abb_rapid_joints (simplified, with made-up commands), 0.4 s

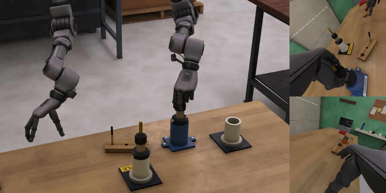R joints 10 -11 76 133 53 -97, 562 -152 124, 36 9 -93, 49 -86 10, 96, tips 15 -12 123, 26 105 124, 5 106 125, -16 106 122, -40 102 103. L joints -15 21 111 28 -58 -13, 396 335 180, 0 2 -100, -95 32 0, 35, tips 15 -21 124, 23 -72 126, 5 -71 125, -12 -43 56, -28 -39 52. Torso joints 743. Camera 2002 294 1112, -87 -5 -49, -6 100 0
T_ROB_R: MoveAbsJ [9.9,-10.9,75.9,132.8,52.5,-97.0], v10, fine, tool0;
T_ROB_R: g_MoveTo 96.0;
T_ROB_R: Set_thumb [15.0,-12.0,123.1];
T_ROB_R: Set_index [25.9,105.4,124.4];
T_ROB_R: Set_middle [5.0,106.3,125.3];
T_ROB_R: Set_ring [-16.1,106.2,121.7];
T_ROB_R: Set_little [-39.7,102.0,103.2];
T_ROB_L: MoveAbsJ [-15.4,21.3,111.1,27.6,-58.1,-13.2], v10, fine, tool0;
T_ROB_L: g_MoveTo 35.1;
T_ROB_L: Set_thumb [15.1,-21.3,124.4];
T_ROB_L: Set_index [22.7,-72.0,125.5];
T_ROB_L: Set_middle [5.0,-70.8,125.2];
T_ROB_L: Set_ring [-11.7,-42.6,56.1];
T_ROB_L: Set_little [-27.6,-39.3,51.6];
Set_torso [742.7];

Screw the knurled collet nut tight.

T_ROB_L: MoveAbsJ [-2.5,30.0,99.4,63.7,-80.5,-67.0], v400, fine, tool0;
T_ROB_L: g_MoveTo 20.5;
T_ROB_L: Set_thumb [16.1,-32.7,122.2];
T_ROB_L: Set_index [22.7,-66.2,124.5];
T_ROB_L: Set_middle [5.0,-67.6,124.0];
T_ROB_L: Set_ring [-11.5,-42.0,56.6];
T_ROB_L: Set_little [-27.3,-39.3,51.6];
